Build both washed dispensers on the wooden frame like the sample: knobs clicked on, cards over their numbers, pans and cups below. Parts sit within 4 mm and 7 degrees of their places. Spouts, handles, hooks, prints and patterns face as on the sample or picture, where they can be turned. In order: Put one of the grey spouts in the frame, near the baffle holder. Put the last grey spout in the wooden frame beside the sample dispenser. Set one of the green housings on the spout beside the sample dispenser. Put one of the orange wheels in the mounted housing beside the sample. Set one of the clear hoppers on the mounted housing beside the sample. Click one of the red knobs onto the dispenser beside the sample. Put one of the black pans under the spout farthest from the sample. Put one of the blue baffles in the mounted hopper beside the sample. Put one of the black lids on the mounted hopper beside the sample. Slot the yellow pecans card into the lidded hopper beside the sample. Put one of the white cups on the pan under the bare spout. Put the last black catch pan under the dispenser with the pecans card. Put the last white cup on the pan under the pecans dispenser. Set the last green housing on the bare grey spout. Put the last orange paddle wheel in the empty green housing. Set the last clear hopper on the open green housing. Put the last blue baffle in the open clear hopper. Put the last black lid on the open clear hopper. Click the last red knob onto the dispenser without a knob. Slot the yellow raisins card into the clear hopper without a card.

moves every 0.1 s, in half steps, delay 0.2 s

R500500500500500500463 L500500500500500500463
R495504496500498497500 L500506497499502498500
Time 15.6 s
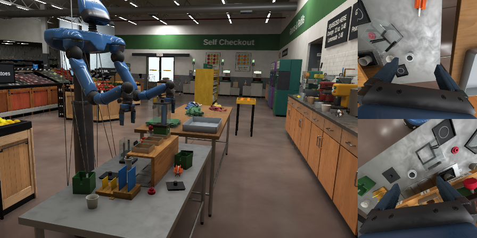C510 R420586679500600500553500585094e354550719 L482586797500600500553500585094e411553822

R488512491498496494500 L504516492498504497500
R486528481497494490500 L506532485495506494500
R485542466497492482500 L512548479492508489500
R488560454496490478500 L514564472489512486500
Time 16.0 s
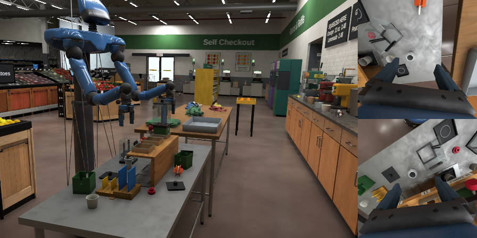C510 R418588677503600499551499586081e352551719 L483589796502600499554500584084e410553822

R498578447495488476500 L517576465485516484500
R507592452492484479500 L519584461484516482500
R514596465490480483500 L520588460486516481500
R518592481489478486500 L518584464487514482500
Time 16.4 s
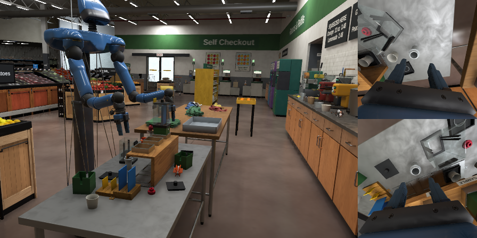C510 R417603667519598497543494590057e345554719 L486604789511599489562501578057e406556823

R521580494487480490500 L516574471490510487500
R515562504491484494500 L510558480494504492500
R510542507493488498500 L509540488496502495500
R506522505496494498500 L505522494
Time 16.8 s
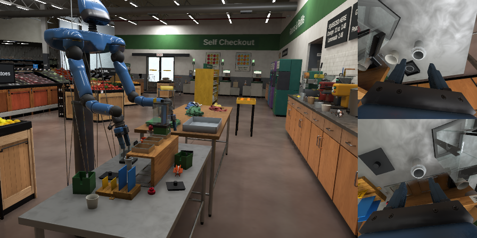C510 R421624664529596494527498596057e343555718 L490623781521596480569500572057e404556822

R502508503
hold
hold
hold
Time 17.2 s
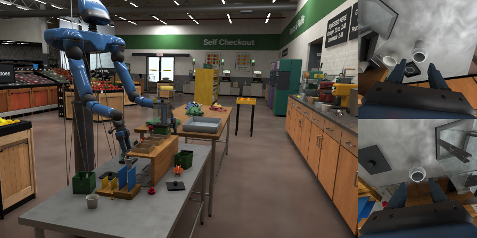C510 R422627664530595493524500597057e344555718 L491626781521595479570500572057e405556822

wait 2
R506512498 L503514498
R512526496499498498500 L506528495499500498500
R516538495 L508540491
R516544495 L512546489
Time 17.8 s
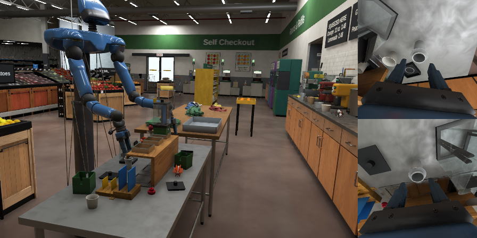C510 R423628664530595493524500597057e344554718 L491628780522595479570500572057e406556822

R513538498 L510538490
R509524498 L508524494
R504510499 L502512499
R498502501
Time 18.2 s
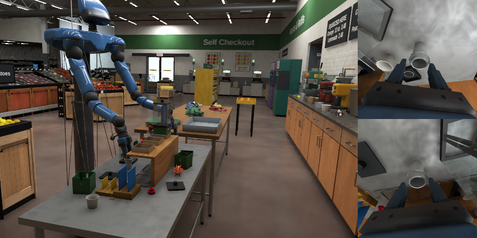C510 R426637663530595492524500597057e351550714 L494637778522595478570500572057e412552819

hold
R499500498500500500460 L500498500500500500460
R502500499500500500460 L500500500500500500460
R502498499500502500460 L502500499500500500460
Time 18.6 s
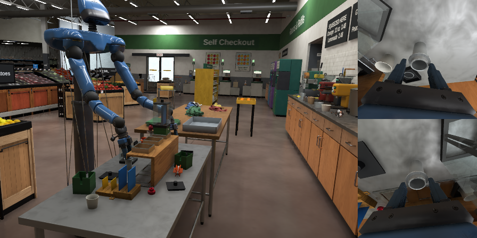C510 R426638664530595492524500597057e351550713 L493638778522595478570500572057e412552819

R500498500500502500460
R498500501500500500490 L498498501500500500460
R498500501500500500490 L498498501500500500490
R498500501500500500490 L500500500500500500490
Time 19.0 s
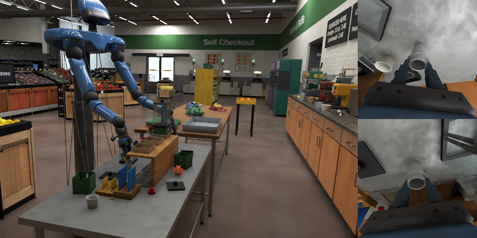C510 R426638663530595492524500597042e351550713 L494638778522595478570500572042e412552819

L500500500500500500490
hold
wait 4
R500486500 L500486500
R500468500 L500468500
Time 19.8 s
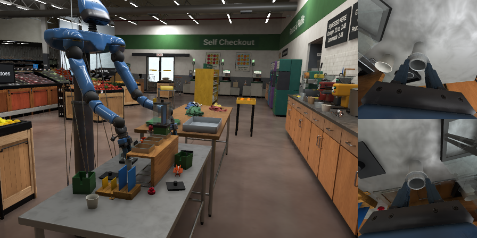C510 R426638663530595492524500597042e351550713 L494638778522595478570500572042e412552819

R503446500500496500500 L502448499
R505430504502494499500 L505430496499502498500
R512414509500488497500 L509416496497506500500
R518408514502480496500 L515406494496508498500
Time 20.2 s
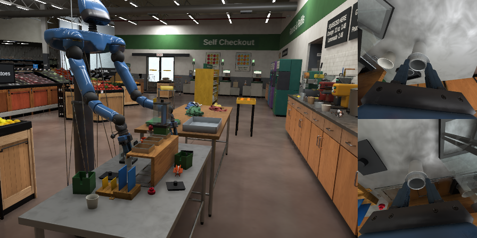C510 R426631663530595493523500597042e349552715 L494631778522595478570500572042e410553820

R523404521501472494500 L523402491498510497500
R525404524501468494500 L524404489496514495500
R525404527502468493500 L523404488495514496500
R522402526502466493500 L522408489495514496500
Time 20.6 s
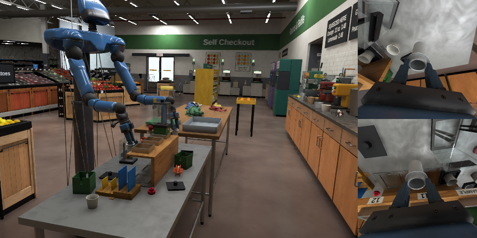C510 R430609667534594499506499600042e347553717 L498609776523594475574500567042e411553820

R520402527501466494500 L518414491496512495500
R519404528501466494500 L514428492498510497500
R519406528502466493500 L511448494497508500500
R517412527501468494500 L508466497497506500500
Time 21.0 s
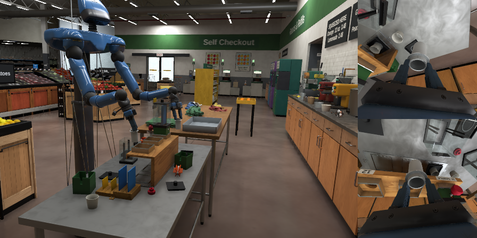C510 R435590672537592507484499599042e350551715 L502591774523593470580500560042e414550819

R514424522501472494500 L504482499
R509438518501478494500
R505454514500484497500
R503470508499488498500
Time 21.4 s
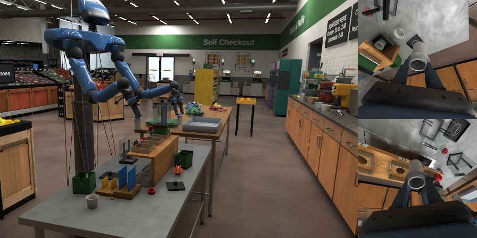C510 R438571678539591517461499592042e355547712 L504583773522592467583500556042e418548819

R501486504
hold
R500498500
hold
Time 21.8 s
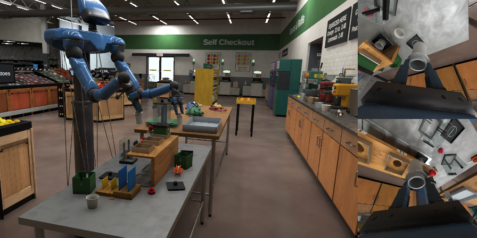C510 R439564680538590520452501588042e358545711 L504583773522592467583500556042e418548819

hold
B501495502
B503487506
B506477510
B508467514
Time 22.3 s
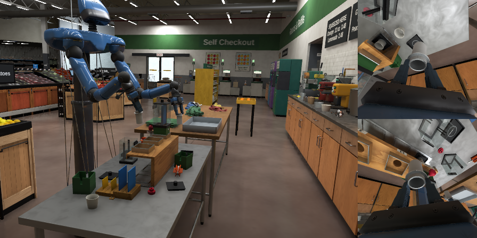C510 R440564680538590520452501588042e358544710 L504583773522592467582500557042e417548818

B510459517
B512452520
L497498495502500499500 B514446523
B515441525
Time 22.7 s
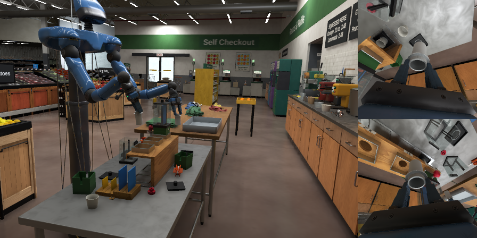C510 R440564668537590522448501585042e357545694 L499583765524592469579500561042e411548805

B515438527
B516436528
B517435528
B517436528
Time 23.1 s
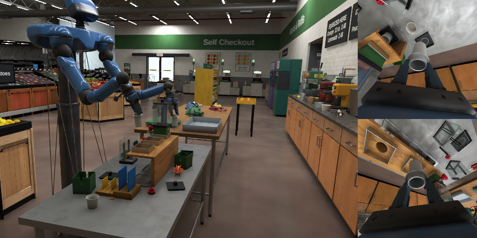C510 R442564653536590525442501581042e357545676 L494583754526592471575500566042e404548790

L502500499 B516437527
B515440526
B514445524
B513451521
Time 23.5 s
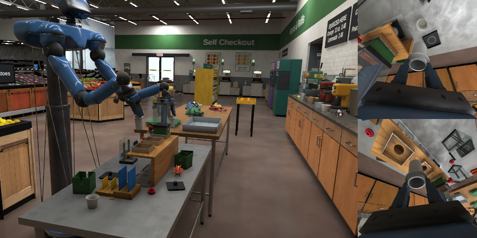C510 R447564633533590528434500575042e360544646 L489583739529592474568500573042e395548764

R500498504500500500500 B510458518
B508465515
B506474511
B504483507
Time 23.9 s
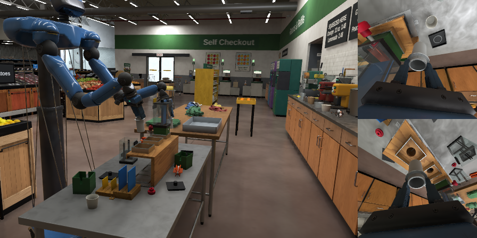C510 R450565623531590530430500572042e363544632 L486583730530592475564499577042e392548752

B502493504
hold
hold
hold
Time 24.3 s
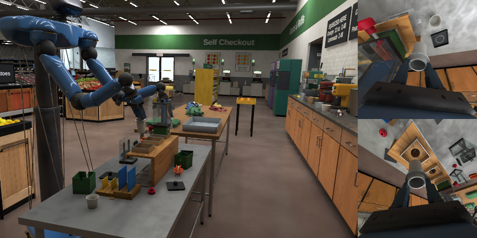C510 R451565619531590531429500570042e364544625 L486583727531592476563499578042e390548746

hold
hold
B500500500
R499506498e500506500 L500506500e500506500
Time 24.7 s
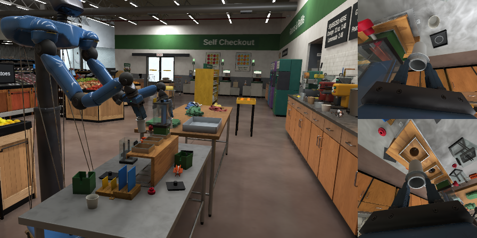C510 R451564620531590531429500570042e364544626 L486583728531592476563500578042e390548746

R499516503e500518500 L499518503e500518500
R499522504e500526500 L499524504e500526500
R501516502e500520500 L500516500e500520500
L499504498
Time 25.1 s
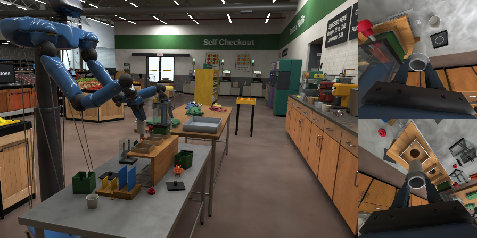C510 R451567620531590531429500570042e364546626 L486586728531592476563500578042e390550746

hold
hold
hold
hold
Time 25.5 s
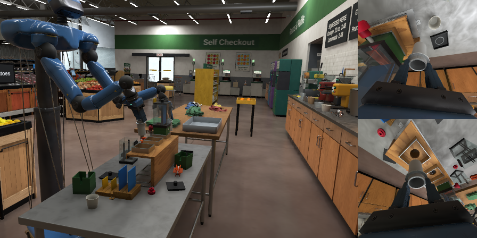C510 R451568620531590531429500570042e365549626 L486587728531592476563500578042e390553746

R501512504500502500500 L506486504499498498500
R505526507 L510466505496498495500
R506542511502504499500 L513444506495496493500
R506556511504504499500 L515428507494494489500
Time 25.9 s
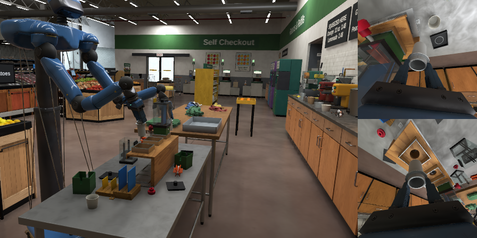C510 R452571621531590531430500571042e364549627 L487584729533591475562500578042e391552747

R503562508 L517408507493494487500
R499558503500502500500 L517396505493494486500
R497546499 L511392500492494484500
R499532498 L505392496492494484500
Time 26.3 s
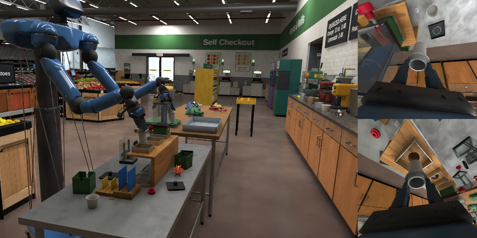C510 R453584622532589531431499573042e361552628 L491565730542586472558498581042e394550748

R499514498 L500392487492496484500
R497504499 L494392479492498484500
L486396467492498484500
L481402454490500484500
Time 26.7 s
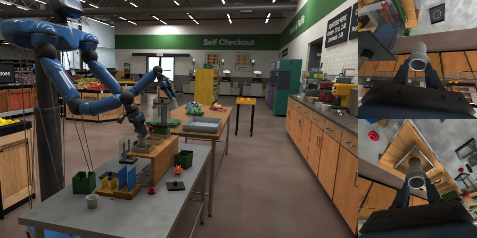C510 R453589622532590531431499573042e360553628 L491544728552580470555496583042e397547748

L476416439489502487500
L472428427490504491500
L469448413491506493500
L468470403492506496500
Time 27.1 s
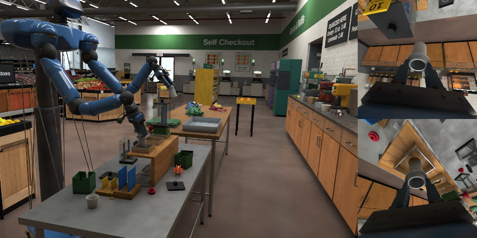C510 R453589622532590531431499573042e360553628 L486522715560571463555496583042e401543742

L470496398494506500500
L472514397495508504500
L474536403499508509500
L475552411501508510500
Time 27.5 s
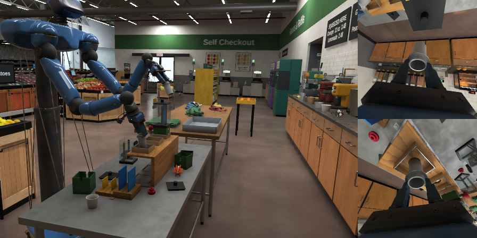C510 R453589622532590531431499573042e360553628 L479520693559569457559500581042e398544732

L476566421504508511500
L476576428506508511500
L478584438508506512500
L477588447508506512500
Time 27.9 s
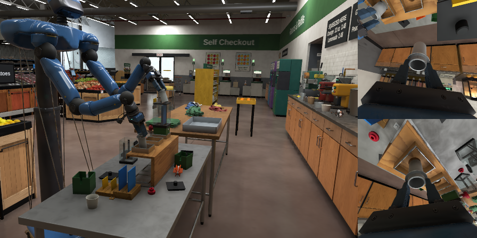C510 R453589622532590531431499573042e360553628 L475532677551574456563503578042e394546726

L476592456510506511500
L474598463513506512500
L473600471513506512500
L473598478512506510500
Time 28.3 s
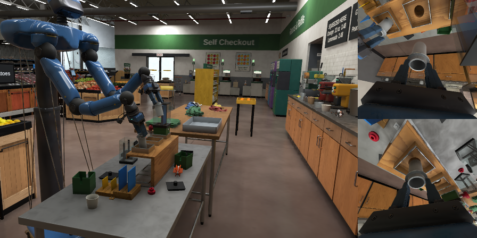C510 R453589622532590531431499573042e360553628 L469555664541582461567502574042e386550721

L474588486512506509500
L476576494512504509500
L482556496509504507500
L487540498
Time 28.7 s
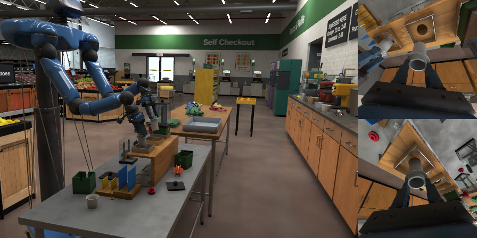C510 R453589622532590531431499573042e360553628 L464573661534588466569501572042e382552721

L492520501503502501500
hold
hold
hold
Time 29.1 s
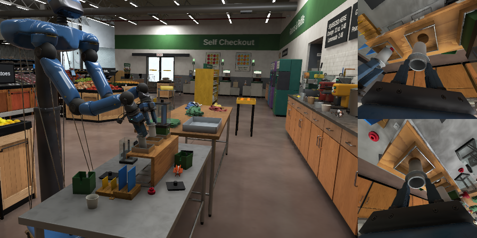C510 R453589622532590531431499573042e360553628 L462581661531590469571500571042e380553721

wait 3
R501500502
R501506502
R502510499
R502510499
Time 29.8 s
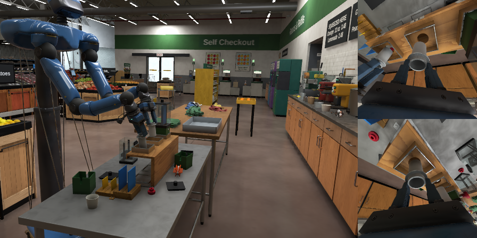C510 R453589622532590531431499573042e360553628 L462581661531590469571500571042e380553721

R503508501500498500500
R503510501
R499508498
R496504495
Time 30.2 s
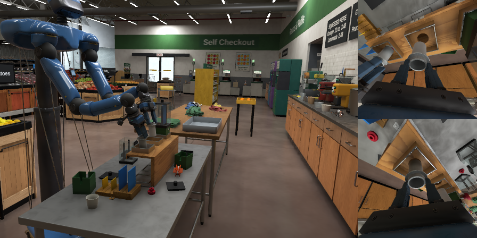C510 R453591622532590531431499572042e360553628 L462581661531590469571500571042e380553721

R495504498
R498506501497500503500
R503508503494500506500
R503508503494500506500
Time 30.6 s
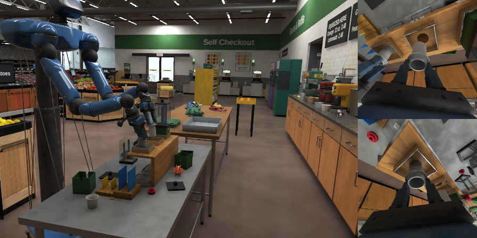C510 R453593622532590531431499572042e360553628 L462581661531590469571500571042e380553721

R503506501496500506500
hold
R498500501
hold
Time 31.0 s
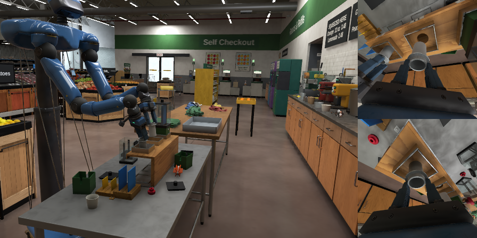C510 R454595623527592528431498572042e362551629 L462581661531590469571500571042e380553721

hold
R501506502497500503500
R504512505494500506500
R505516507490500508500
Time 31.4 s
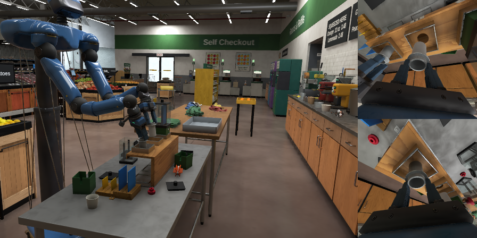C510 R454595623527592527431499572042e362551629 L462581661531590469571500571042e380553721

R505522507492500507500
R504534505
R503542501
R500540500
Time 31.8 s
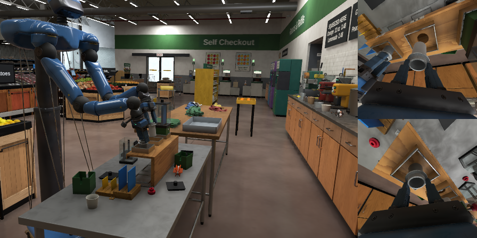C510 R455600624523595523431499572042e364550631 L462581661531590469571500571042e380553721

R500532500
R498524501
R498516501498500501510
R498508501
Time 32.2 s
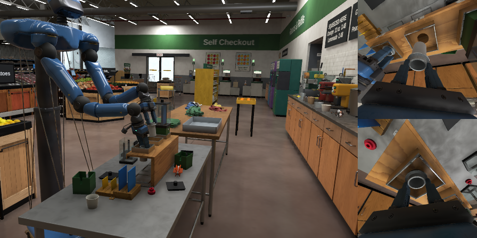C510 R455608624523595523431499572042e365550631 L462581660531590469571500571042e380553721

hold
hold
hold
R500500500
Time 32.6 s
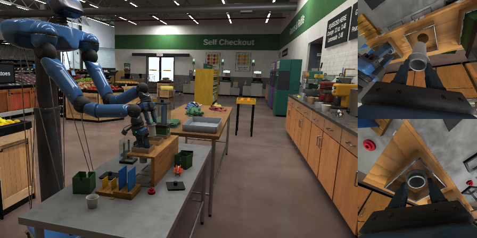C510 R455610624522595522431500572052e365550631 L462581661531590469571500571042e380553721

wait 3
R497484497 L505494507498502501500
R491468493500500500472 L510490511496504501500
R487452488 L511496513497504503500
R482444485 L508508512499504503500
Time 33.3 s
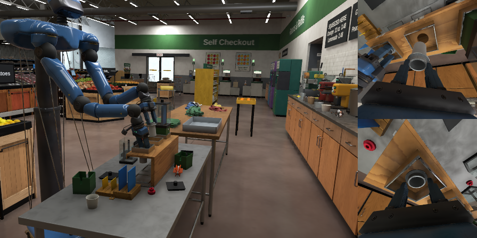C510 R455608624523595522431500572052e364550631 L462580661530590468572501570042e381553721

R472450482498496501500 L505526507
R457468479494490502500 L499542503
R436488474491486503500 L496540501
R419504469485482505500 L498530501
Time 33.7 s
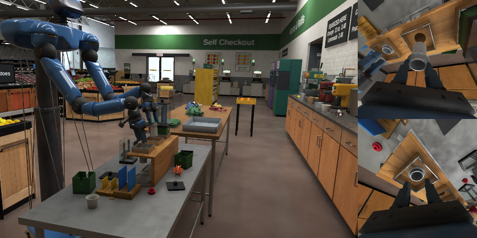C510 R451598621522595522430500571032e362552630 L464582663528590466573503568042e382553722

R407518465483478506500 L498514501
R402528463481478507500 L498504501
R402534463482478509500
R406538462482478509500
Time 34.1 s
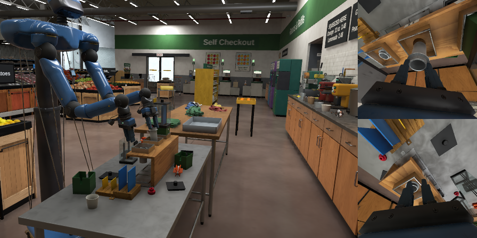C510 R434598614517597515421505561024e351558631 L464589663528590466573503568042e380554723

R407540461479478507500
R409540458477480506500
R408540456477480508500
R410542456480478509500
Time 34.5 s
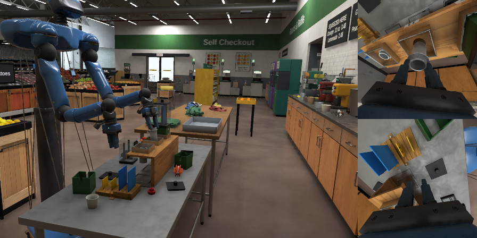C510 R413606605510599503412508546024e335565634 L464589663528590466573503568042e380554723

R412544455480476509500
R412544457478476510500
R413544459478476510500
R416544462481476511500
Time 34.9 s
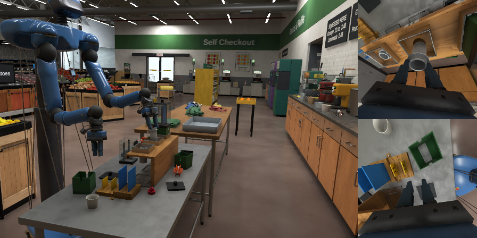C510 R393615596505599488405509529024e320568640 L464589663528590466573503568042e380554723

R429538468483478510500
R443532476484480510500
R459524485490486508500
R473514490494492506500
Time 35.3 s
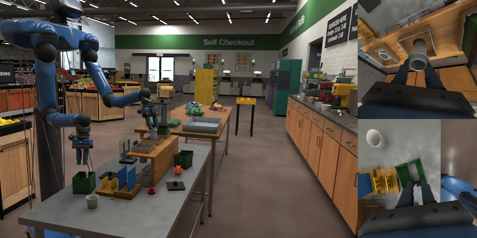C510 R376625587501597475401504511024e308569646 L464589663528590466573503568042e380554723

R485506495497496503500
hold
hold
hold
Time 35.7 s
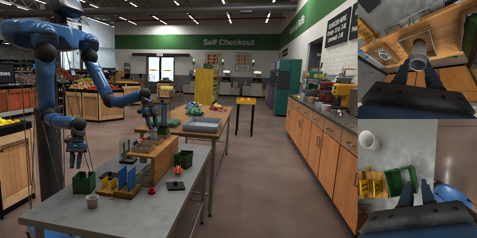C510 R369628585499595469400500503024e304569649 L464589663528590466573503568042e380554723

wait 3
L500502500
L499506498500502500500
L499508498
L499510498
